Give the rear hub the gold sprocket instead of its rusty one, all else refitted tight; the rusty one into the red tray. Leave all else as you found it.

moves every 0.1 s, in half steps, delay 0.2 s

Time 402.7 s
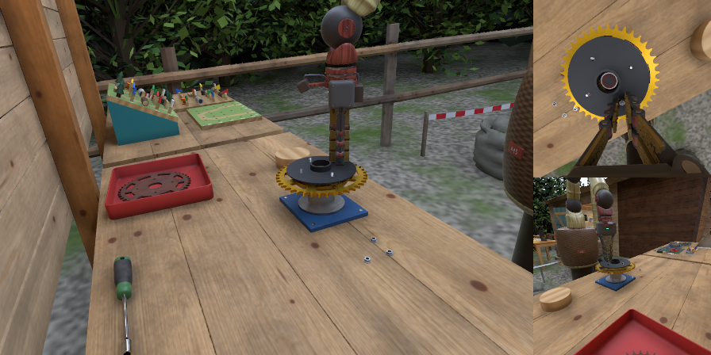C524 R539577443500600500513500599009e610430447

hold
hold
hold
R503498504500548500500
R501498503500594500500
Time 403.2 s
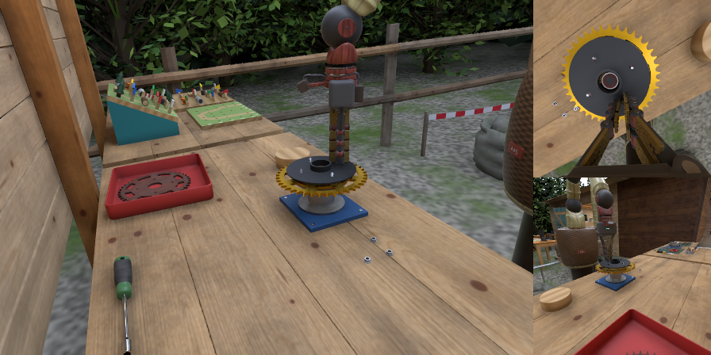C524 R539577443500600500513500599007e611430447

R501498503500620500500
R503498504500622500500
R503498504498624499500
R503498504498624499500
R503498504500624500500
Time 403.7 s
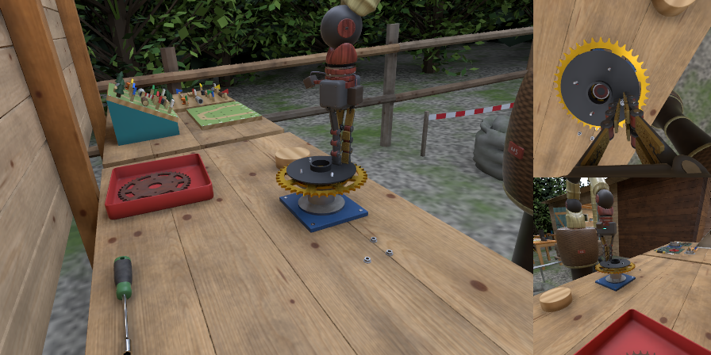C524 R539577443500600500581500559007e611430447

R503498504500622500500
R503498504499622502500
R503498504499620502500
R503498504500620500500
R503498504498622499500
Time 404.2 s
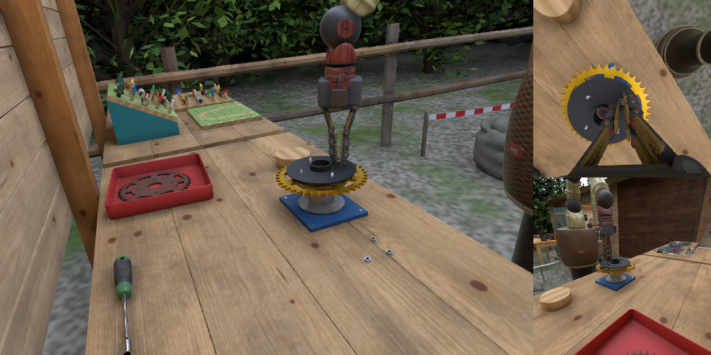C524 R539577443500600500591500458007e611430448

R503498504497622501500
R504498502499614502512
R504498502500574500500
R504498502500532500500
hold
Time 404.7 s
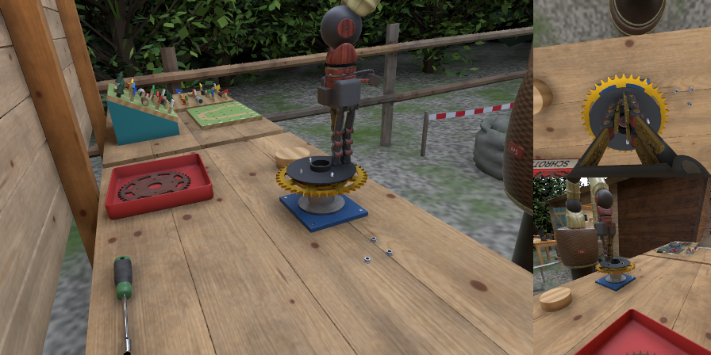C524 R539577443500600500521500402007e611430448

hold
hold
hold
hold
R502498501500492500500
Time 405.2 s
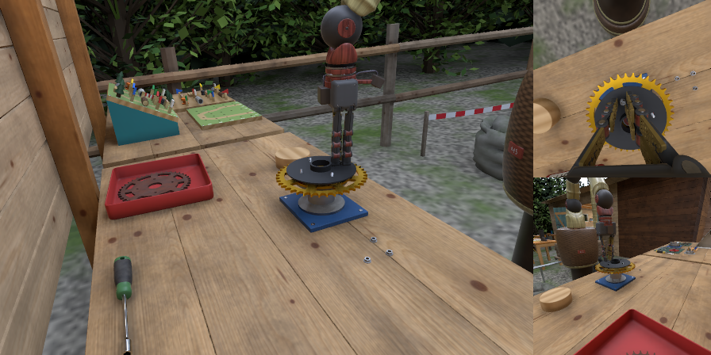C524 R539577443500600500507500400018e611430447

R502498501500452500500
R503498499500408500500
R504498502500384500500
R504498502500380500500
R503498504500378500500
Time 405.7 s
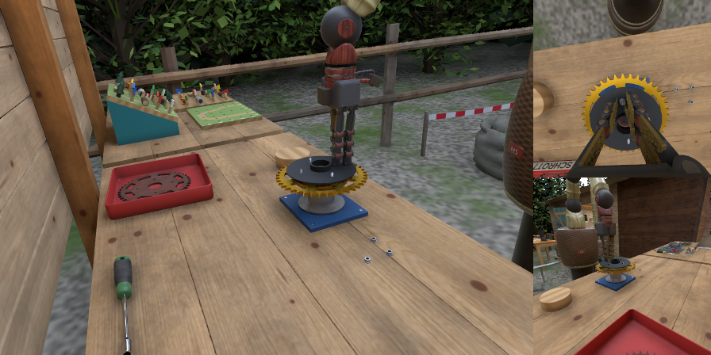C524 R539578443500600500546500411018e611430447

R502498501500378500500
R502498501502378501500
R502498501502380501500
R502498501502378501500
R504498502500378500500
